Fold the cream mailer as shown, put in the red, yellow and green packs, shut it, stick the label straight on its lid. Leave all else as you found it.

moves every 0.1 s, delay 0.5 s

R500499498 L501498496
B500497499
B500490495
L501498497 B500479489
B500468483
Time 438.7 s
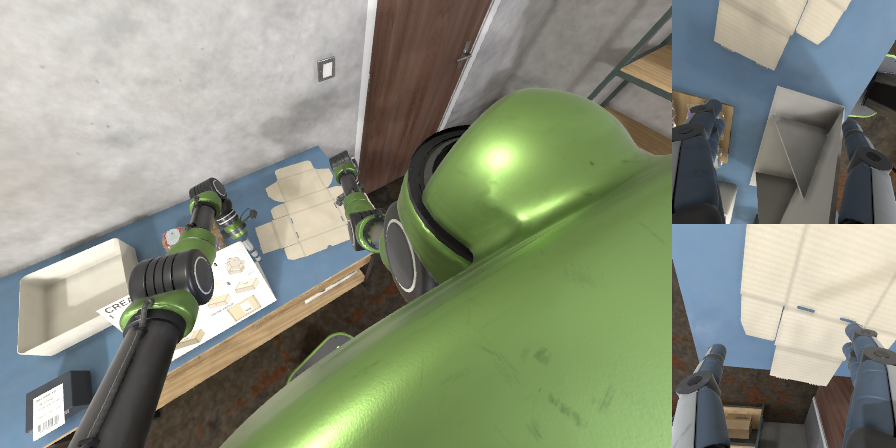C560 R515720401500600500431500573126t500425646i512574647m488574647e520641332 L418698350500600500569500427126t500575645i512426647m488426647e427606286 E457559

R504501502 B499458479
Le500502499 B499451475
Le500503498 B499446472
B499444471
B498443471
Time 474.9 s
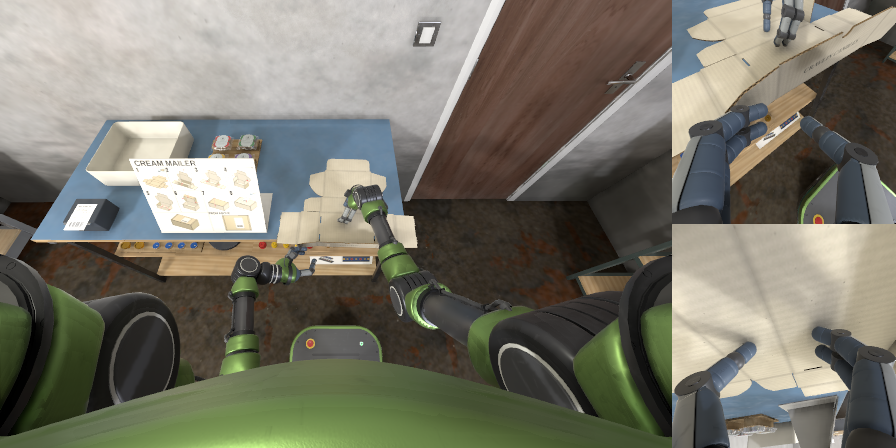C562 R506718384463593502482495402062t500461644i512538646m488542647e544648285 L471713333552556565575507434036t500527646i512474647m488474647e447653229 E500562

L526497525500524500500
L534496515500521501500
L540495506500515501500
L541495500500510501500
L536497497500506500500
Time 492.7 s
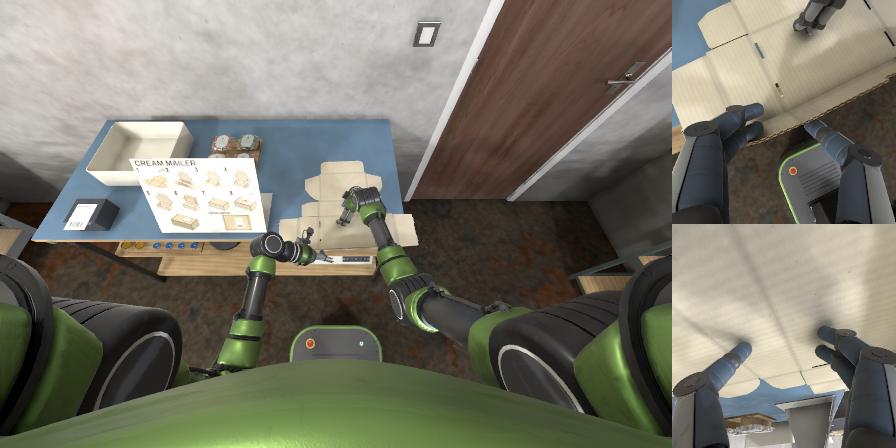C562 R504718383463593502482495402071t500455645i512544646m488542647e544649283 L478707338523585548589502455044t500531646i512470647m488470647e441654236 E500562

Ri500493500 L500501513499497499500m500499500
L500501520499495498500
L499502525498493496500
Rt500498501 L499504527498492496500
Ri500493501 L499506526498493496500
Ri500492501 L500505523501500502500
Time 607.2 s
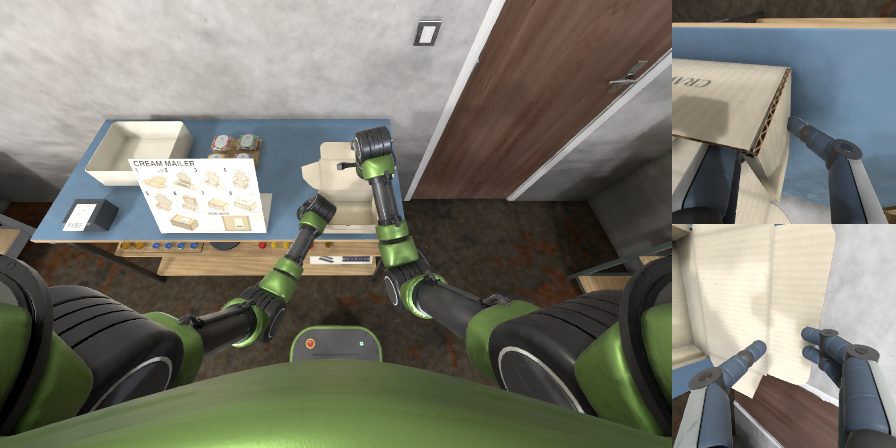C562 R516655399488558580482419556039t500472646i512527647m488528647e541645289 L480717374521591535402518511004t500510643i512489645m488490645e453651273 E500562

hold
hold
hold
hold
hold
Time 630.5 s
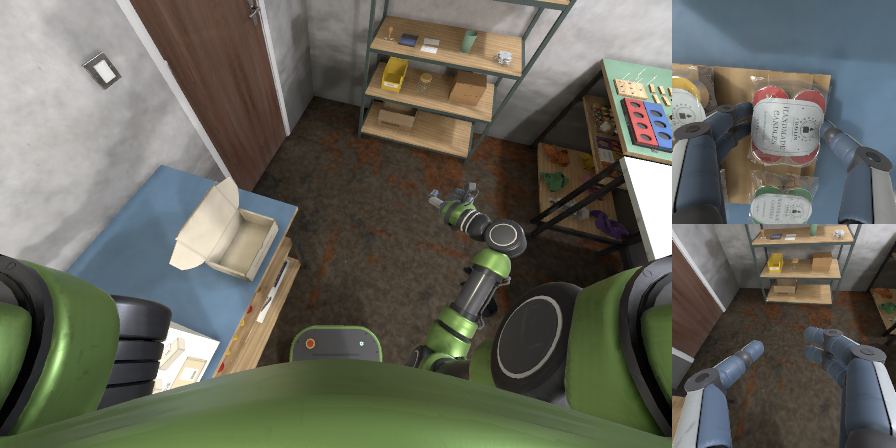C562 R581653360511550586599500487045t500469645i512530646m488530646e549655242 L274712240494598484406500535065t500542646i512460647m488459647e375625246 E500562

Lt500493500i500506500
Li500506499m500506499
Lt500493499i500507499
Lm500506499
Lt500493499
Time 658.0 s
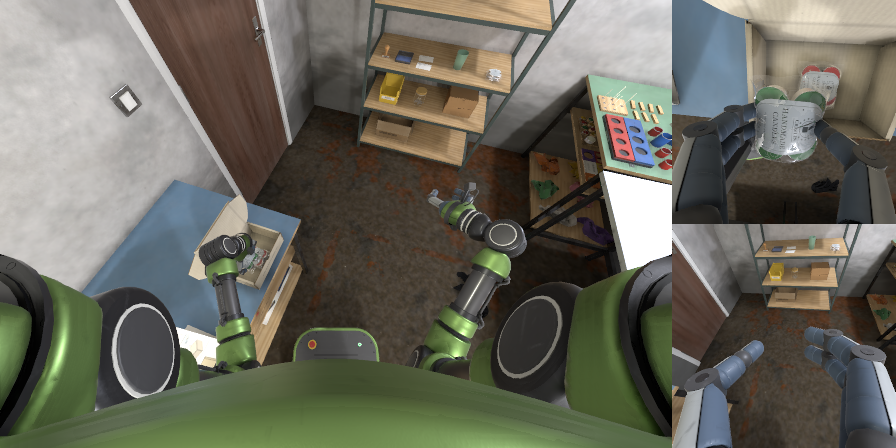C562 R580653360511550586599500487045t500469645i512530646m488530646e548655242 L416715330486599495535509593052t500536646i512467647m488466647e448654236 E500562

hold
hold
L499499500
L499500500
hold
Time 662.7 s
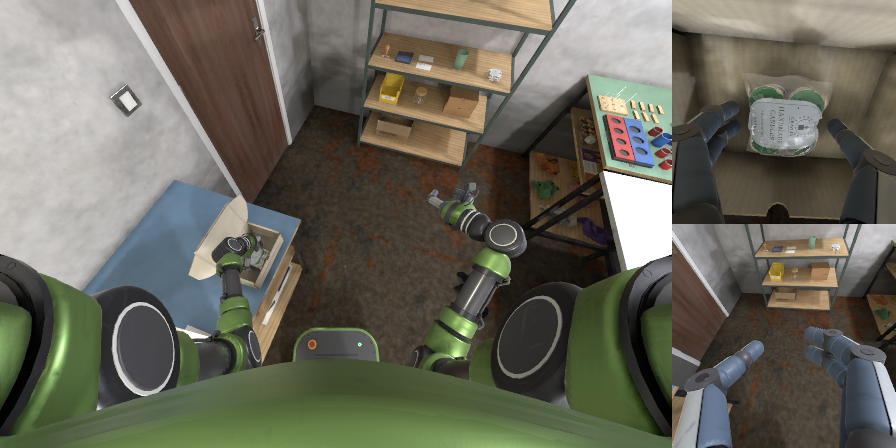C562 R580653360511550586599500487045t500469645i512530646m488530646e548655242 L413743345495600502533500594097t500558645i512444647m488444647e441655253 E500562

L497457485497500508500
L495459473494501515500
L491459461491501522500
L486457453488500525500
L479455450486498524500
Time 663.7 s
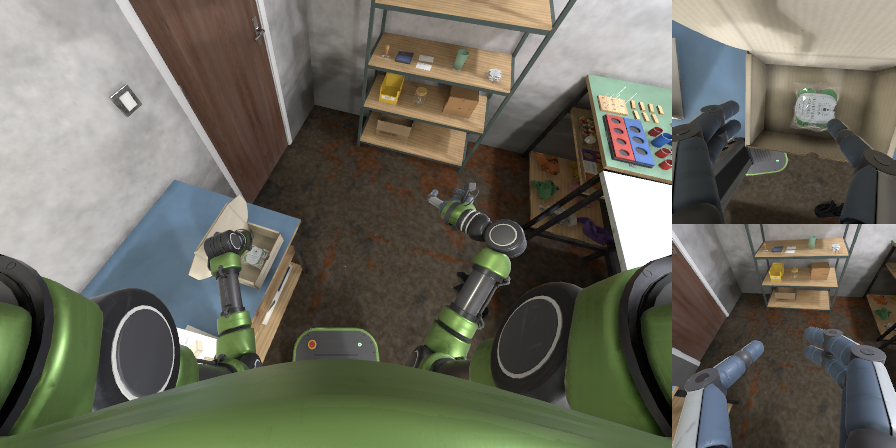C562 R580653360511550586599500487045t500469645i512530646m488530646e548655242 L409715332471595492532518593097t500558645i512444647m488444647e446655239 E500562

L449467455489486506500
L447470455491485505500
L444475455494484505500
L442479455496484504500
L440483455498483504500
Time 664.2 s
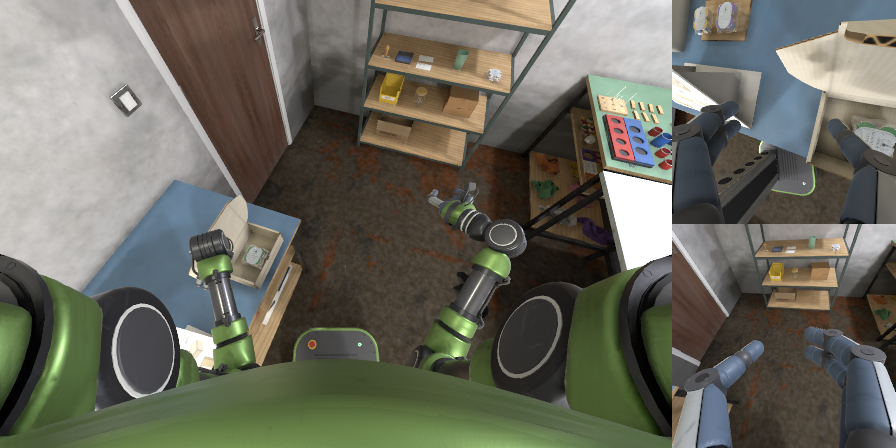C562 R580653360511550586599500487045t500469645i512530646m488530646e548655242 L395697312455584469517542589097t500558645i512444647m488444647e448654234 E500562

L439486455500482504500
L438492455503481504500
L438497454505480504500
L438504453508478503500
L439510452511477503500
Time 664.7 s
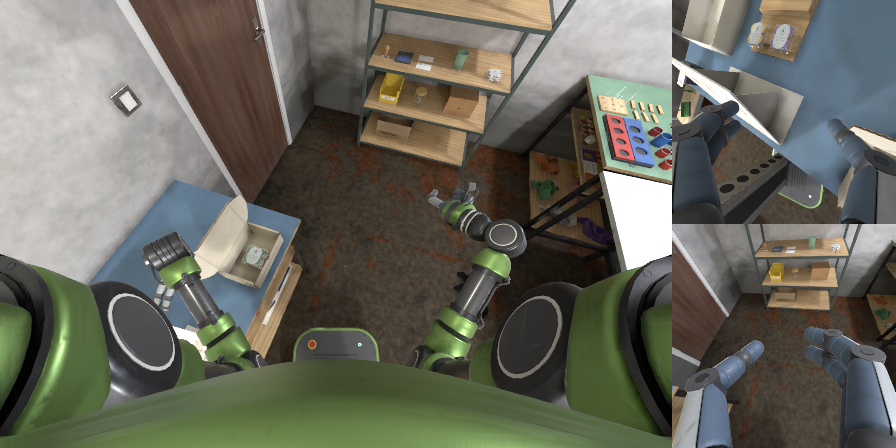C562 R580653360511550586599500487045t500469645i512530646m488530646e548655242 L376687296458578454498550586097t500558645i512444647m488444647e450654239 E500562

L441516451513476503500
L443522451515475504500
L445526450516474504500
L447531450518473503500
L450534450519473503500
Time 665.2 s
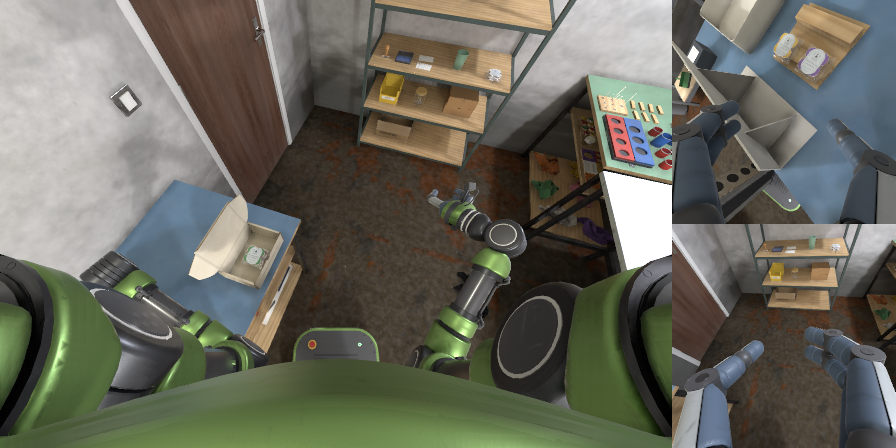C562 R580653360511550586599500487045t500469645i512530646m488530646e548655242 L349684276469579447469545584097t500558645i512444647m488444647e444655248 E500562

L451537450520473502500
L453539451520472502500
L454540451520472502500
L457540452520472503500
L460539454519474503500
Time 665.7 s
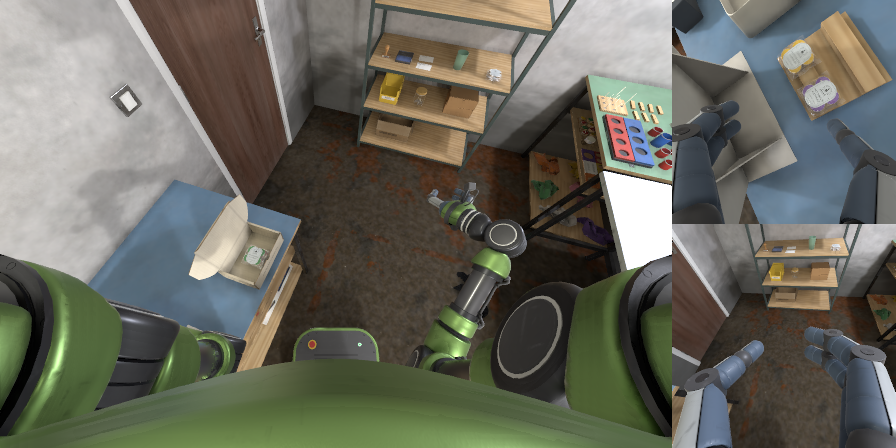C562 R580653360511550586599500487045t500469645i512530646m488530646e549655242 L328694257484588456439527575097t500558645i512444647m488444647e432655251 E500562

L467532461516478502500
L476524471512483502500
L485514482
L493507491504495501500
hold
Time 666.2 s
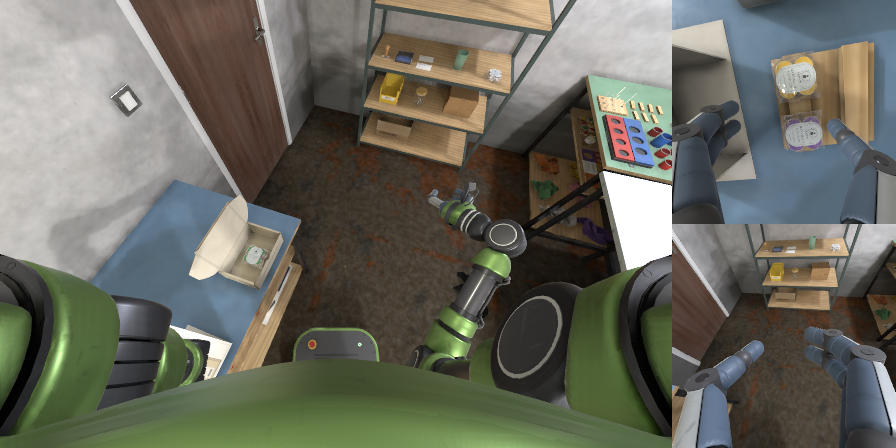C562 R580653360511550586599500487045t500469645i512530646m488530646e549655242 L310710239495597477414508551097t500558645i512444647m488444647e416651248 E500562

hold
hold
hold
L501504499500499501500
L501509499500498501500
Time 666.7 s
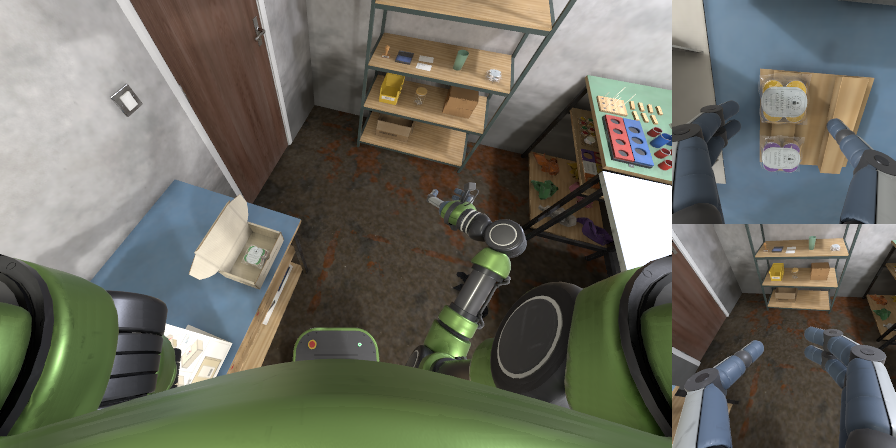C562 R581653360511550586599500487045t500469645i512530646m488530646e549655242 L302718230497599490406501535097t500558645i512444647m488444647e404647243 E500562

L502520499500497501500
L501528499500496500500
L501533499500496500500
L501534499500496500500
L501532499
L501528499
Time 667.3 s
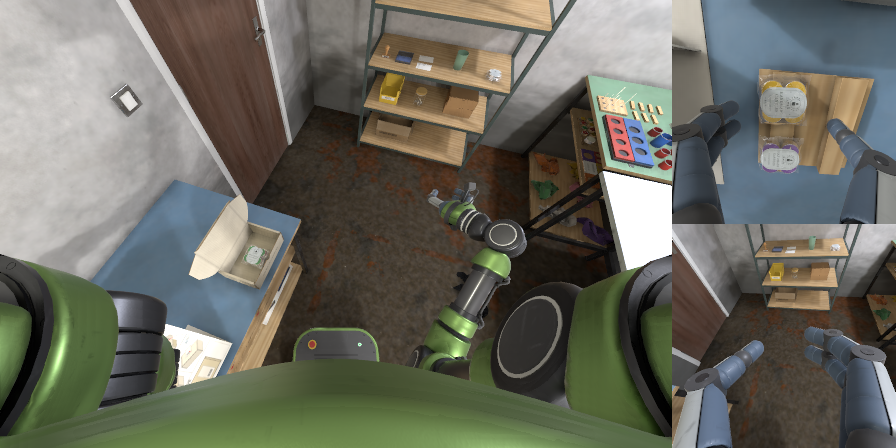C562 R580653360511550586599500487045t500469645i512530646m488530646e549655242 L302720230497599490406500534097t500558645i512444647m488444647e404646243 E500562

L501523499
L501517498
L501511499500500501500
hold
hold
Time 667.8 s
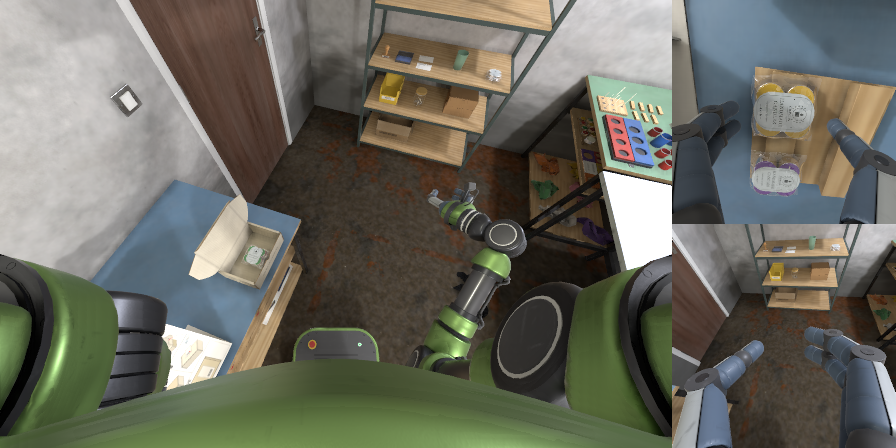C562 R580653360511550586599500487045t500469645i512530646m488530646e549655242 L302732229497599490404500529097t500558645i512444647m488444647e399644242 E500562

hold
hold
hold
hold
L502498499
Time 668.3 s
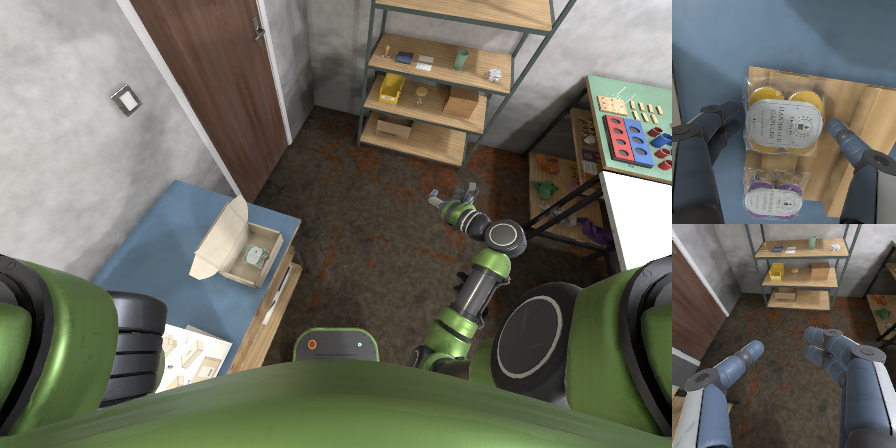C562 R581653360511550586599500487045t500469645i512530646m488530646e549655242 L302739229497599490404500528097t500558645i512444647m488444647e395642241 E500562

hold
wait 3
Lt500491500i500508500m500508500
Lt500488500i500512500m500512500
L501499500t500488500i500511500m500512500
Lt500488500i500512500m500512500
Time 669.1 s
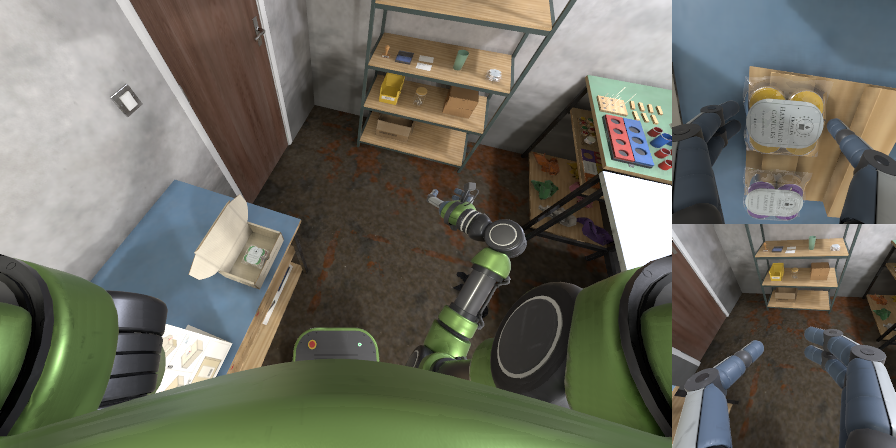C562 R580653360511550586599500487045t500469645i512530646m488530646e549655242 L302739229496599490404499529097t500558645i512444647m488444647e396642242 E500562

Lt500488500i500512500m500512500
Lt500497500i500512500m500512500
Lt500497500i500501500m500502500
Lt500493499i500503499m500504499
Lt500490499i500504499m500504499
hold
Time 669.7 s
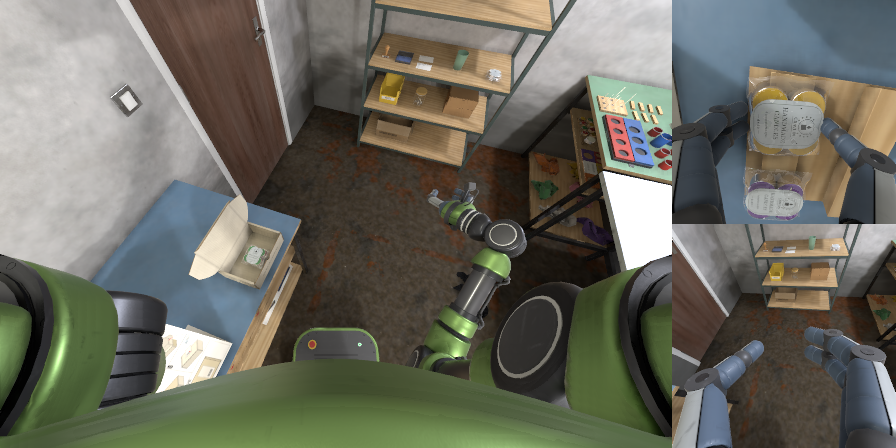C562 R580653360511550586599500487045t500469645i512530646m488530646e549655242 L302739229496599490404499529076t500547645i512454647m488454647e396642242 E500562

Lt500491500
Li500505500m500506500
Li500506500
Lt500493500
Lm500506500
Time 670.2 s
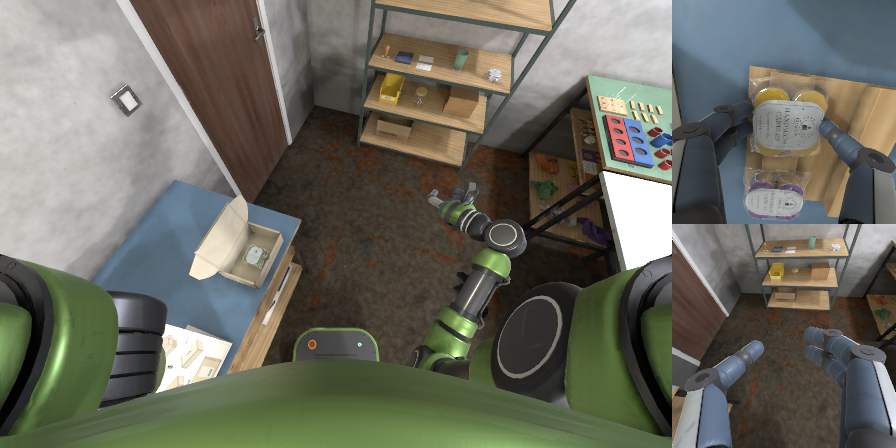C562 R581653360511550586599500487045t500469645i512530646m488530646e549655242 L302739229496599490404499529068t500544645i512458647m488459646e396642242 E500562

Lt500493499i500506499
Lt500493499m500506499
hold
Lt500493500m500506500
Lt500493499i500505500m500506500
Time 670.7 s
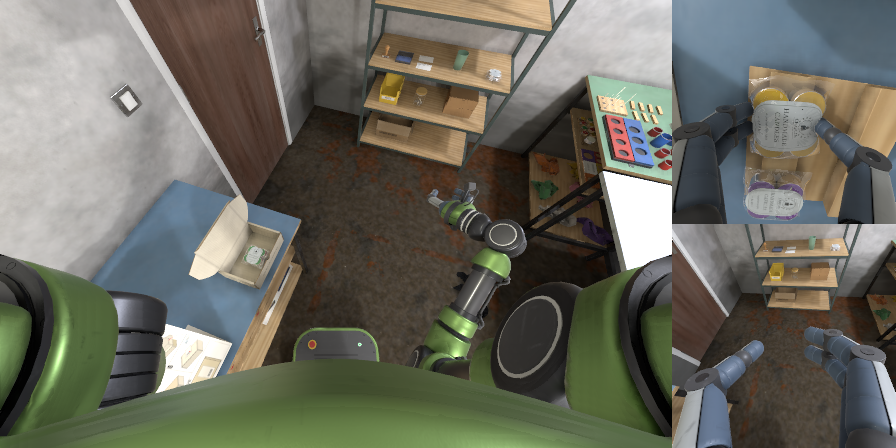C562 R580653360511550586599500487045t500469645i512530646m488530646e549655242 L302739229496599490404499529064t500541645i512460647m488460646e396642242 E500562

hold
Lt500493499i500506500
hold
Lt500493499m500506499
hold
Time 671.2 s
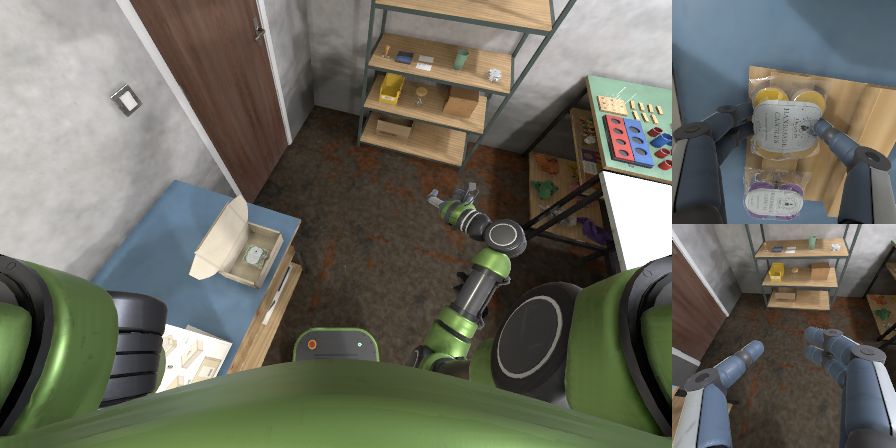C562 R581653360511550586599500487045t500469645i512530646m488530646e549655242 L302739229496599490404499529061t500539645i512462646m488461646e396642242 E500562

hold
L501495499m500506500
L501489499t500493500i500505500
L502479500
L503468502
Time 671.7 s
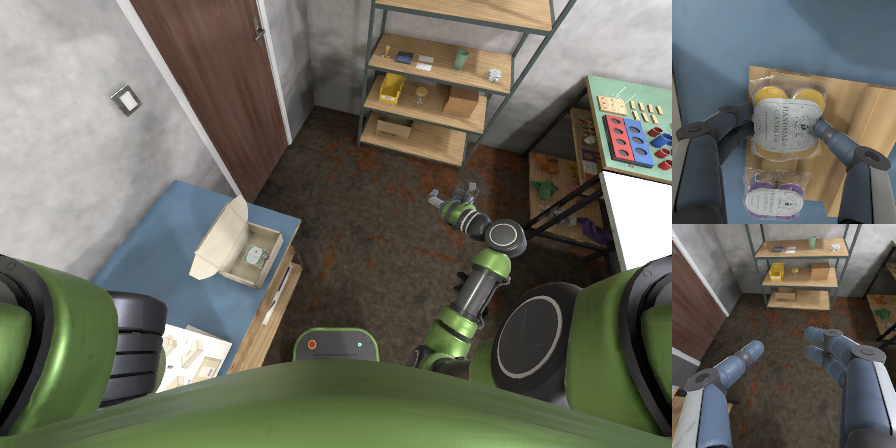C562 R581653360511550586599500487045t500469645i512530646m488530646e549655242 L302739229496599490404499529059t500538645i512463646m488462647e396642242 E500562

L508461509499503498500t500493499i500506499m500506499
L514456518498508495500
L522453527497513492500
L528450534496516490500t500493499m500506499
L532448538495517489500
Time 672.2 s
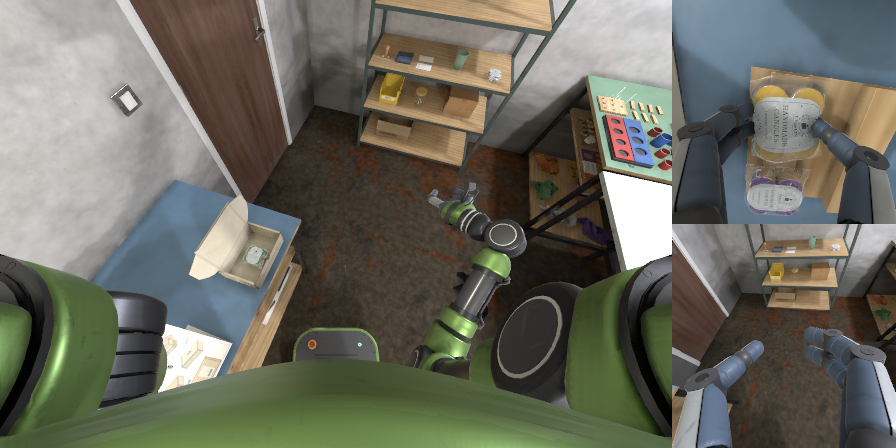C562 R581653360511550586599500487045t500469645i512530646m488530646e549655242 L302737229496599490404499529056t500537645i512464647m488463647e398643242 E500562

L533448540495517488500
L535448541495517488500
L536450541495518489500
L538451541494519490500
L540453541494519491500
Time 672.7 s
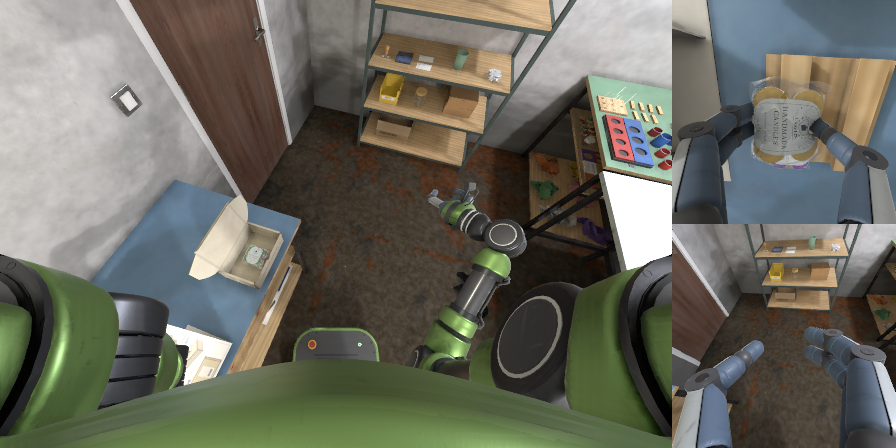C562 R580653360511550586599500487045t500469645i512530646m488530646e549655242 L308720237502599487408506539054t500536645i512465646m488464646e408648245 E500562

L543455542494519491500
L546458542494520492500
L549462542493521493500
L552467541493522495500
L556473541494522497500
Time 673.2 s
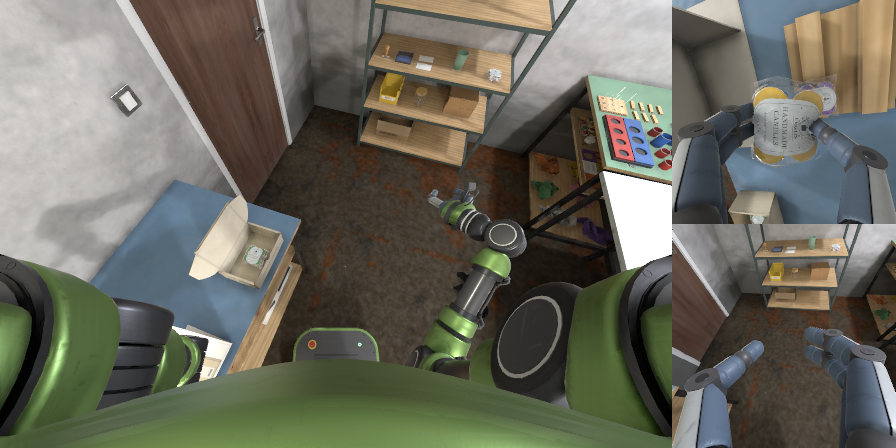C562 R580653360511550586599500487045t500469645i512530646m488530646e549655242 L321699253511597478422523559054t500536645i512465646m488465646e414651250 E500562

L560480540494523498500
L563488539495523500500
L565495537495524502500
L565502536495524503500
L565508535496524504500
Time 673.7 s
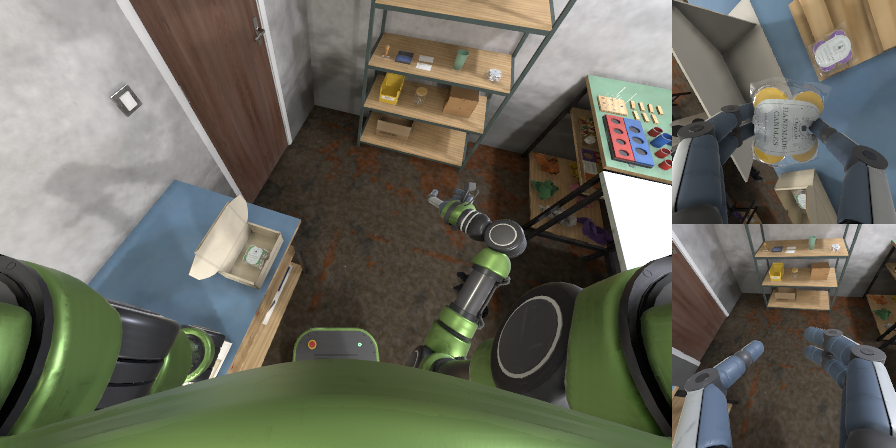C562 R580653360511550586599500487045t500469645i512530646m488530646e549655242 L340683270512593465444536575053t500536645i512465646m488465646e421652255 E500562

L564515535498524504500
L563520535499524505500i500505499
L560525535501523504500
L557529536503521504500m500506500
L554533538505520503500t500493499
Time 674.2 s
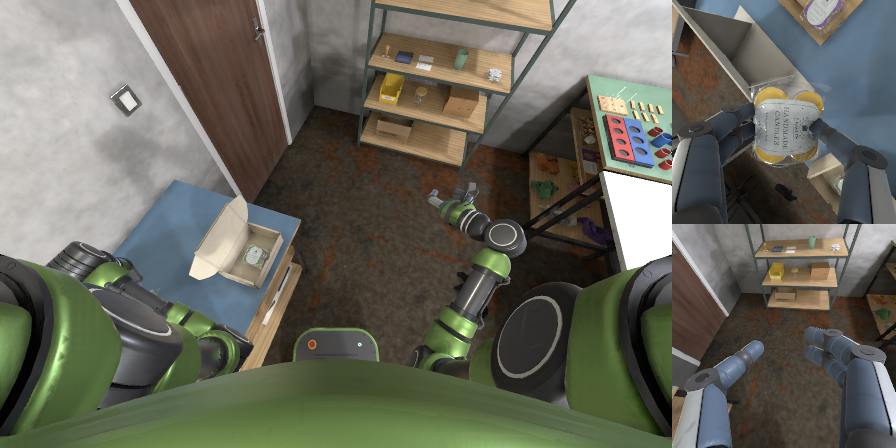C562 R580653360511550586599500487045t500469645i512530646m488530646e548655242 L364678285498590456470542586053t500536645i512465646m488465646e437655253 E500562

L551536539507519502500
L547539541510518500500i500505500
L543542541513516498500
L538545543516514494500
L533547543517512490500
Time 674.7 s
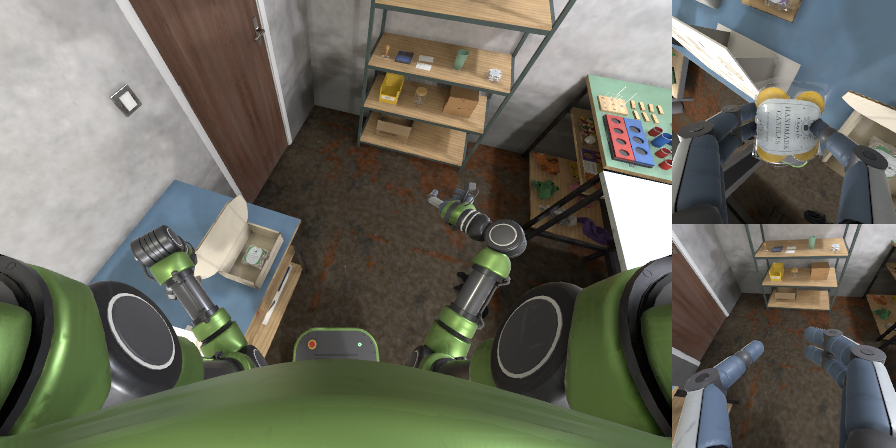C562 R580653360511550586599500487045t500469645i512530646m488530646e548655242 L386684298479588457494543590053t500536645i512466646m488465646e448655240 E500562

L527548542518510486500t500495499
L521546541518508484500t500495500i500503500m500504500
L514539534516506484500t500496500
L508529526513503487500m500503500
L504518517509502491500m500504499
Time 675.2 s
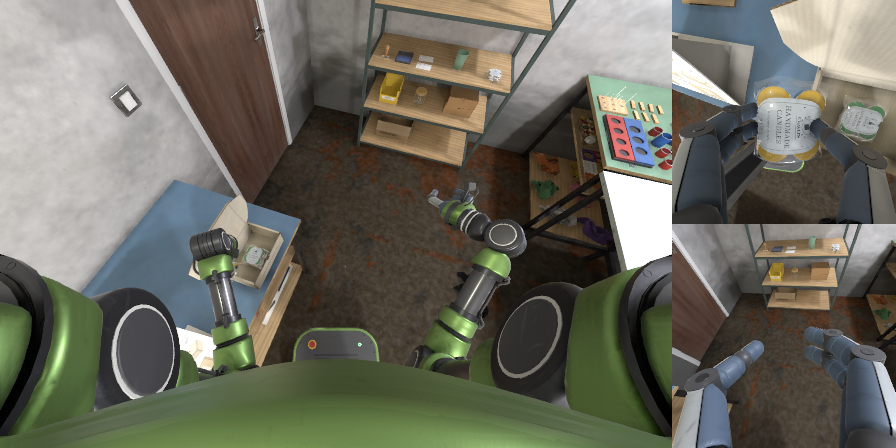C562 R580653360511550586599500487045t500469645i512530646m488530646e548655242 L406701317469592475518531593051t500535645i512466647m488466647e448654233 E500562

Li500504499
Lt500494499m500505499
Lt500493499i500505499
Lm500505499
hold
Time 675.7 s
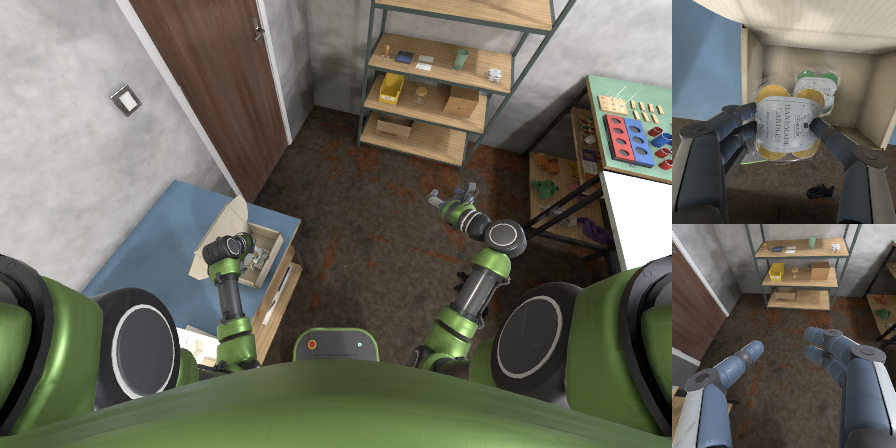C562 R580653360511550586599500487045t500469645i512530646m488530646e548655242 L415718333485599499532506594053t500536645i512466647m488465647e447654236 E500562

Lt500494499
Lt500495499i500504499
L499500499i500503500m500504500
Lt500496500
Lm500503500
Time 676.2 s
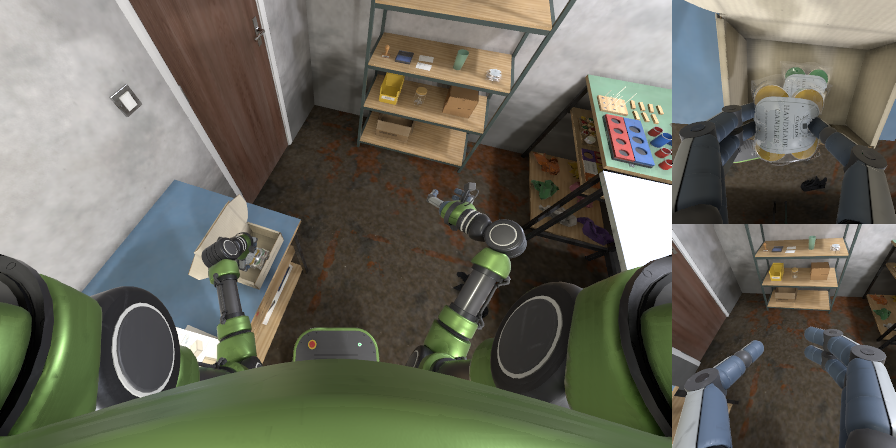C562 R580653360511550586599500487045t500469645i512530646m488530646e548655242 L416721335489599503533501594052t500535645i512466647m488466647e447654237 E500562

hold
Lt500494499i500504499m500505499
Lt500493499i500505499m500506499
hold
hold
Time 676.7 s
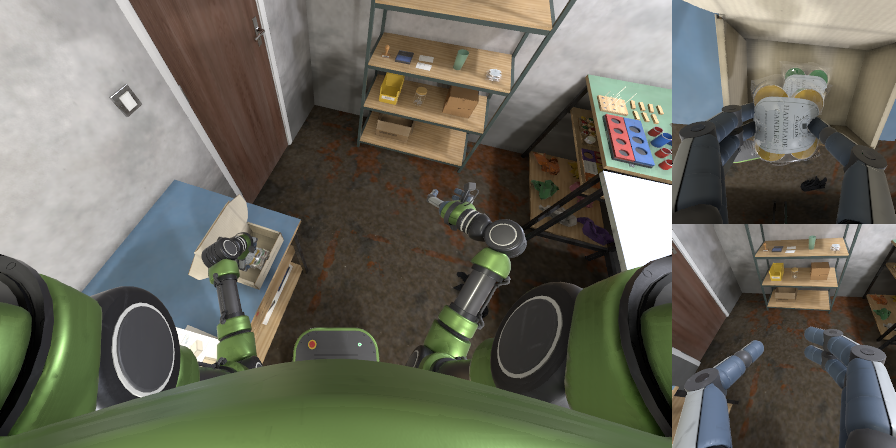C562 R580653360511550586599500487045t500469645i512530646m488530646e548655242 L416721335489599503533501594052t500535645i512466647m488465647e447654237 E500562

hold
L499502503
L497505509t500495499i500503499m500504499
L495511519t500496499
L494516525501500499500i500503500m500503500
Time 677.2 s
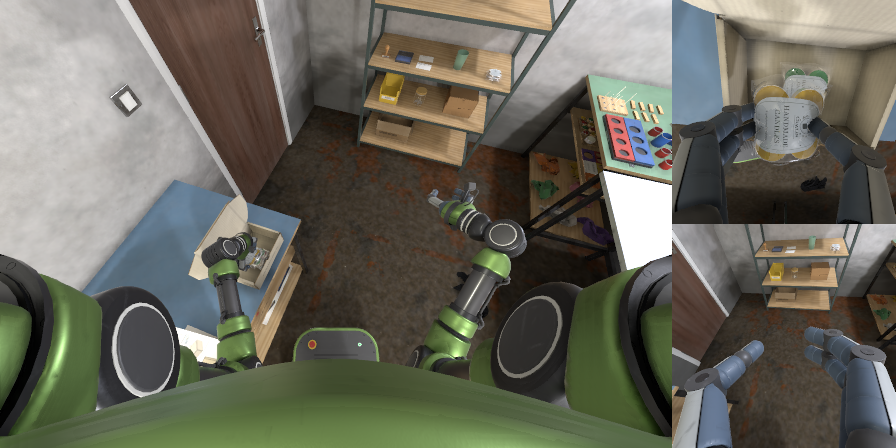C562 R580653360511550586599500487045t500469645i512530646m488530646e548655242 L415721335489599503533501594052t500535646i512466647m488466647e447654237 E500562

L494524524m500504500
L495530517t500493499i500505500m500506500
L497531509t500492499i500506499m500507499
L499529503
L500523499t500494499
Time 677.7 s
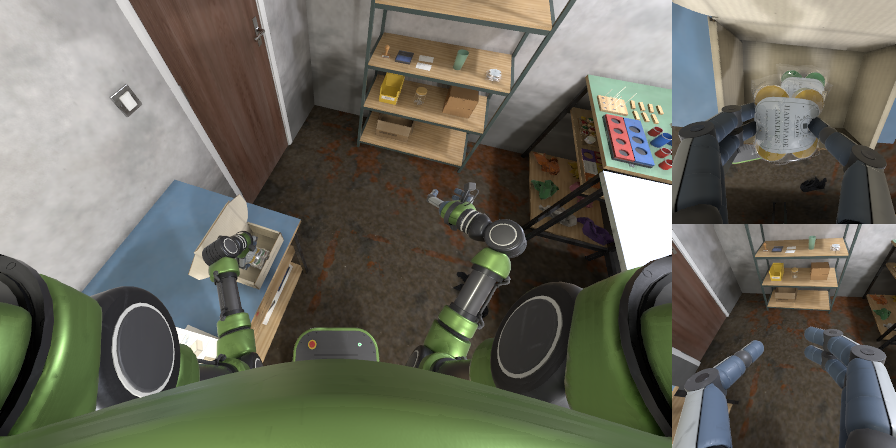C562 R580653360511550586599500487045t500469645i512530646m488530646e548655242 L415722338489599503533501594052t500535645i512466646m488466646e446655240 E500562

L500518499t500496499i500504499m500504499
Lt500497500i500503500m500503500
L500505499i500502500
Lt500497500m500502500
hold
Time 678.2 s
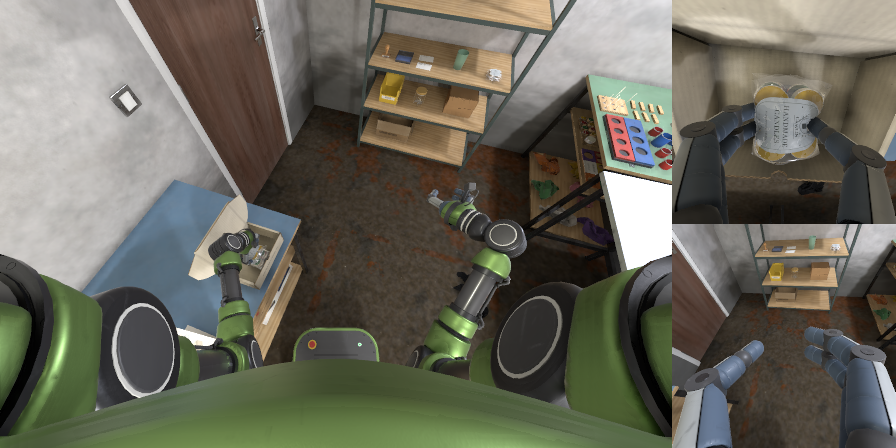C562 R580653360511550586599500487045t500469645i512530646m488530646e548655241 L413734344490599503533500594051t500534645i512467646m488466647e443655248 E500562

Lt500495499m500504499
Lt500494499i500504499m500505499
Lm500506499
Rt500497500i500503500m500503500
R498503501500498499500 Lt500498500i500501500m500502500
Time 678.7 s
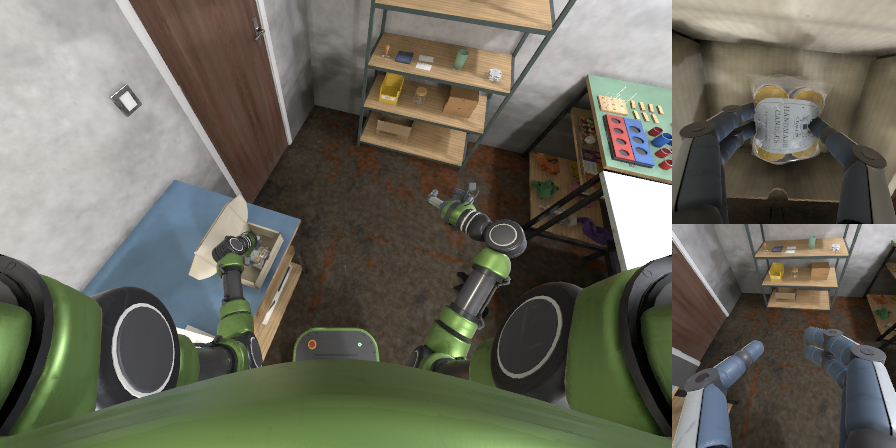C562 R580653360511550586599500487045t500469645i512530646m488530646e548655242 L413738345490599504533500594053t500536646i512466647m488465647e442655250 E500562

R495508503500494498500 Lt500506500i500493500m500494500
R490518509499487496500 Lt500513500i500487500m500488500
R484528515498480494500 Lt500512500i500488500m500488500
R479538522497473492500 Lt500510500i500491500m500491500
R476544526497469491500 Lt500505500i500496500m500496500
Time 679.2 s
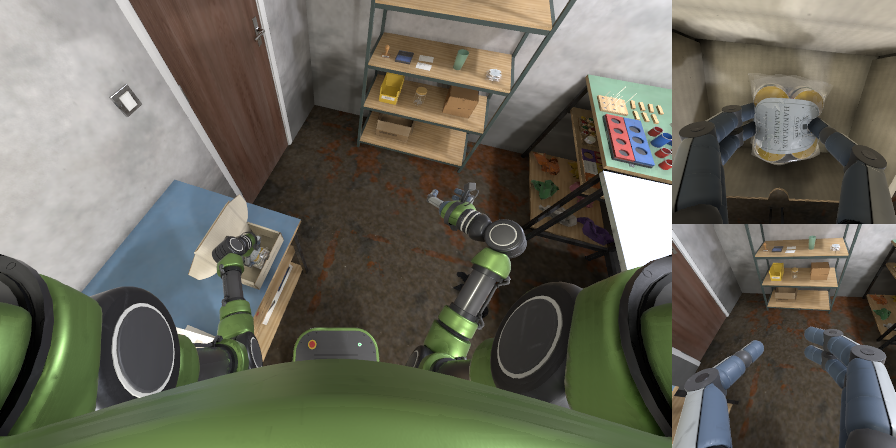C562 R580653360511550586599500487045t500469645i512531646m488530646e548655242 L413738345490599504533500594052t500535645i512466646m488466647e442655249 E500562

R474547528497466490500 Lt500501500i500499500
R473548528497465490500 Lt500499500m500501500
R472548528497465490500 L500494499
R472548528497465490500 L500488499
R471548528496465490500 L500477499
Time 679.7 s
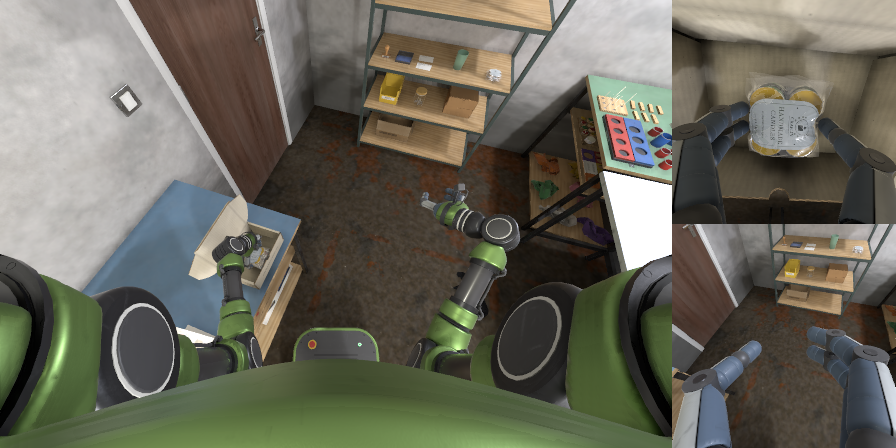C562 R576661365498552586600494506050t500466645i512533646m488533646e552655247 L413738345490599504533500594079t500549646i512453647m488452647e442655250 E500562

R472548528496465490500 L500468499
R473545527496467491500 L503465501501504501500
R475542525496469491500 L506468502503509502500
R479533519497475493500 L512475504505518505500
R484524513498482494500 L518480507508526507500
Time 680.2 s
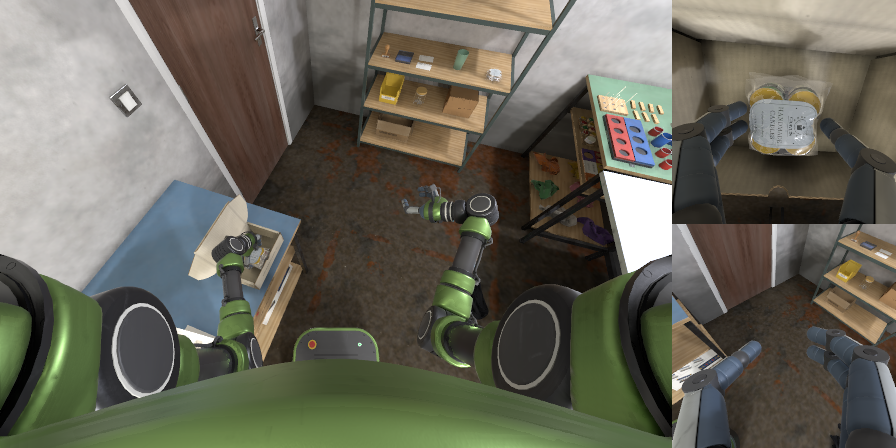C562 R564681376467557575584481551050t500466645i512533646m488533646e561653265 L413737344490599504533500594081t500550646i512452647m488452647e442655249 E500562

R490513506499490496500 L523482510511533509500
R495506502499495498500 L527483510512537510500
R498501499 L528483511513539510500
L528483512514540510500
L528483512514540510500
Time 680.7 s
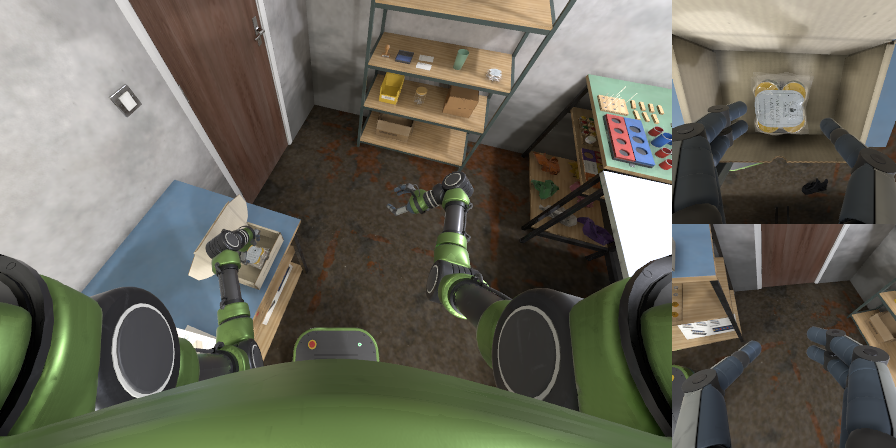C562 R554699386447565554553476581050t500466645i512533646m488533646e566644291 L414726345489599506538499592081t500550646i512452647m488452647e444655245 E500562

L527484512515540510500
L527483512515539510500
L527484512515539510500
L527483512515539510500
L527484512515540510500
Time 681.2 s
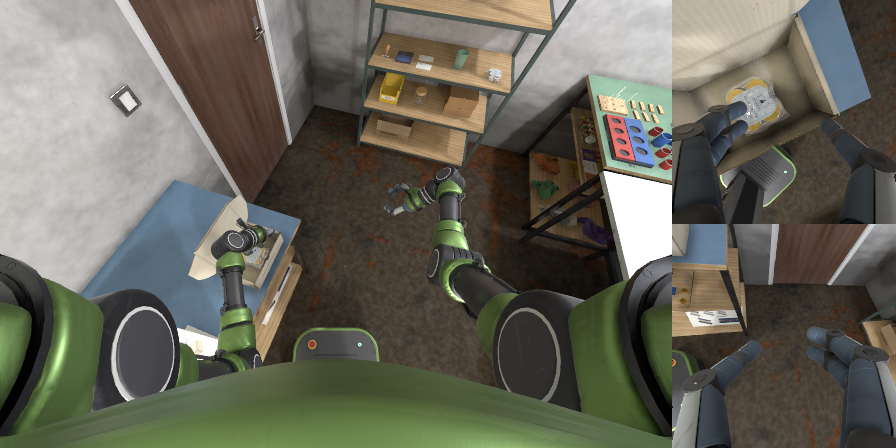C562 R550703389443568546541475588050t500466645i512533646m488533646e567640298 L425718350484594530580495560081t500550646i512452647m488452647e445655241 E500562

L526484512516540509500
L526484513516540509500
L525484513516539509500
L525484513516539509500
L524485512515537508500
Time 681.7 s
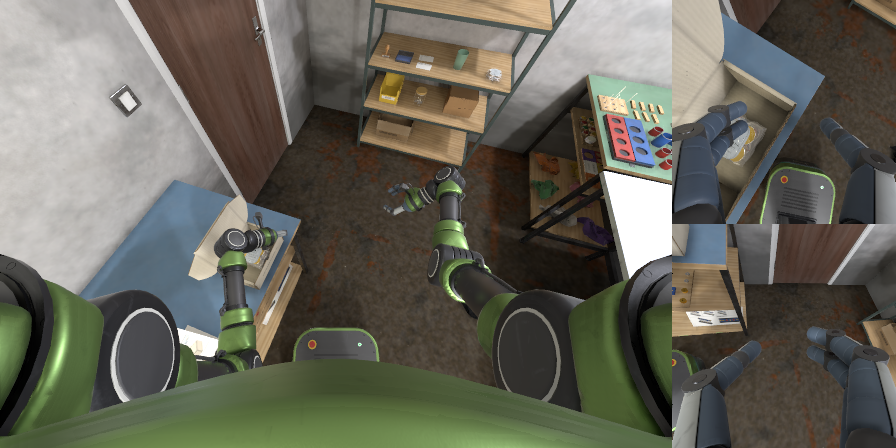C562 R550703388443568546541476588050t500466645i512533646m488533646e567640297 L436712356494584554600501508081t500550646i512452647m488452647e444655241 E500562

L522486511514535507500
L517488509511528506500
L512491506508521504500
L507494503505512503500
hold
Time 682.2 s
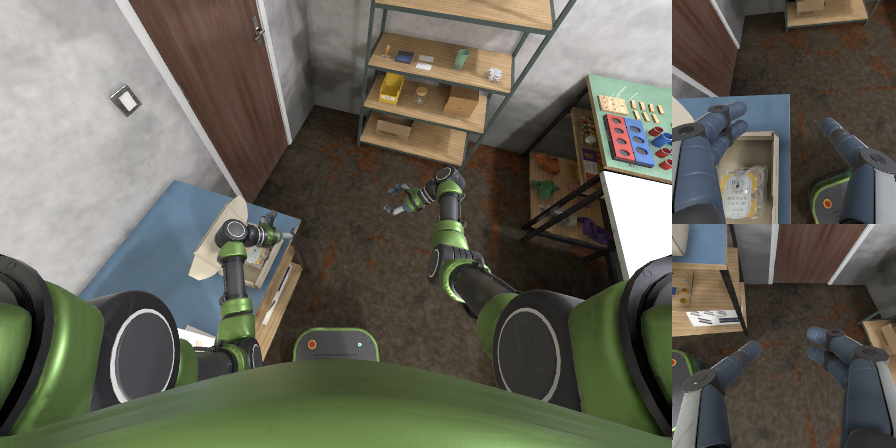C562 R550704388443568546542476588050t500466645i512533646m488533646e567640297 L446706361516572568591516462081t500550646i512452647m488452647e443655247 E500562

hold
hold
hold
hold
L500500499
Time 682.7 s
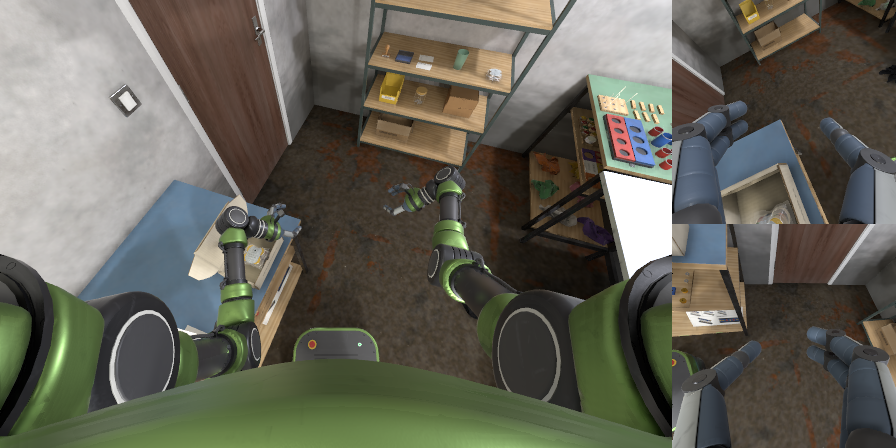C562 R550704388443568546542476588050t500466645i512533646m488533646e567640297 L455701365539563567565533432081t500550646i512452647m488452647e441655255 E500562

R499499499
hold
R499498499
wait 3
B500499501
B501497506
B503493514
B504489524
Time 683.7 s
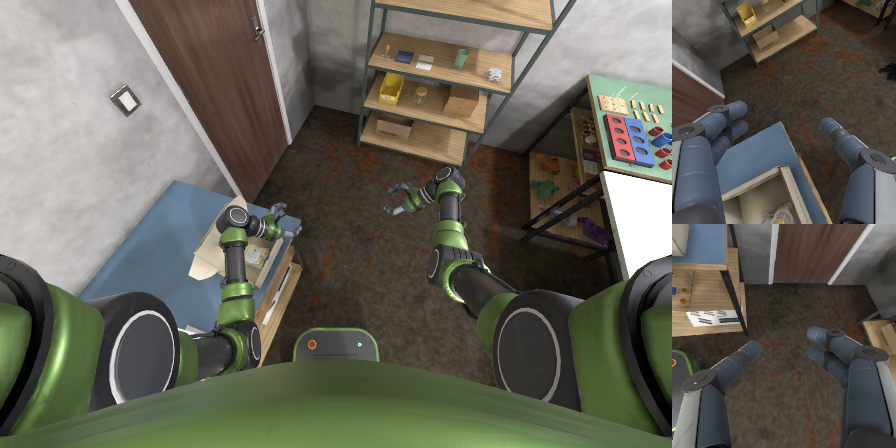C562 R550703388443568546542476588050t500466645i512533646m488533646e567640297 L455700365540562567564534431081t500550646i512452647m488452647e441655256 E500562

B506484532
B507480541
R501500499 B509476548
B511473556
B512470562
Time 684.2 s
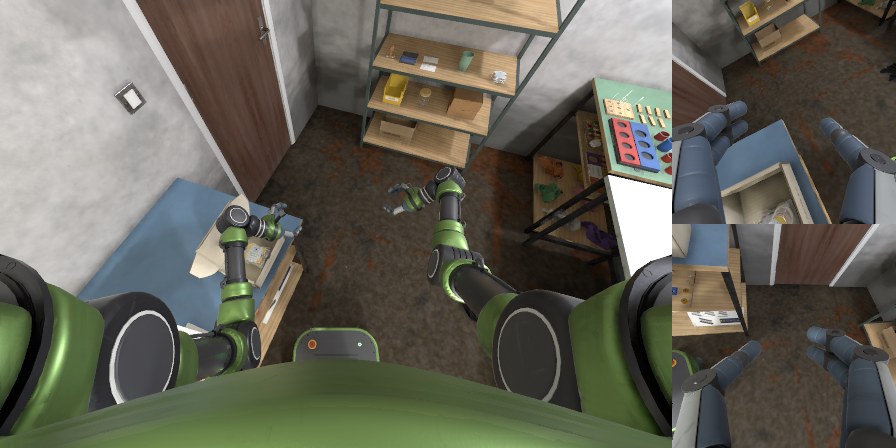C562 R551703389443568546542475588050t500466645i512533646m488533646e567640297 L455700366540562567564534431081t500550646i512452647m488452647e441655256 E500562

B513468569
B514465574
B516463578
B517461581
B517460584
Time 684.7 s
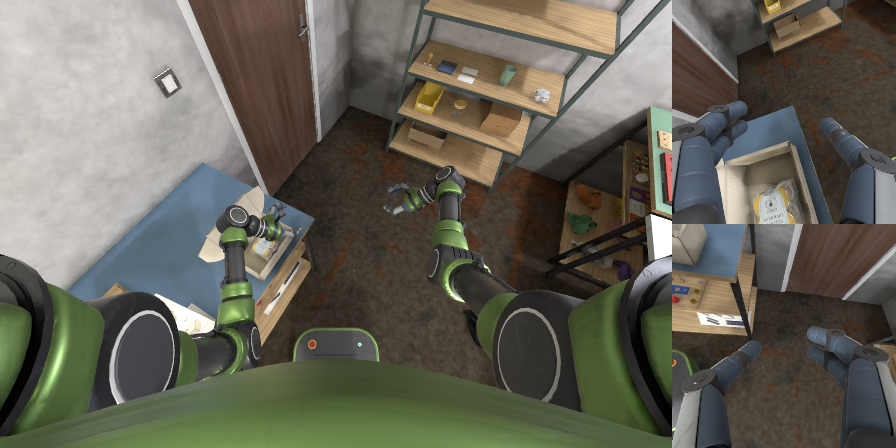C562 R550703389443568546542475588050t500466645i512533646m488533646e567640296 L455700366540562567564534431081t500550646i512452647m488452647e440655257 E500562

B517459586
B518459587
B518459587
B518459586
B517460584
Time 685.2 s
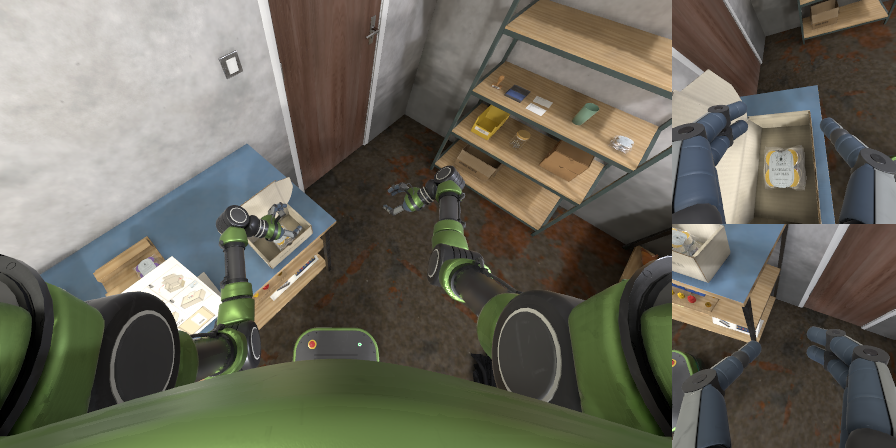C562 R550703389443568546542476588050t500466645i512533646m488533646e567640295 L455700366540562567564534431081t500550646i512452647m488452647e439655257 E500562

B516461581
B515463578
B514465573
B514468568
B512471561
